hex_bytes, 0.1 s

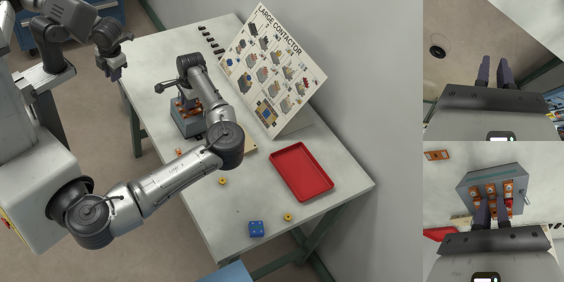R 18 1070 935, 0 100 0, -47 0 88, 15. L -235 1013 989, 0 100 0, 74 0 -67, 18. Base. Camera 1188, 7 81 59, 100 -9 0

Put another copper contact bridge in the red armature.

800800800800800800EBC800800800800800800CF5800800800
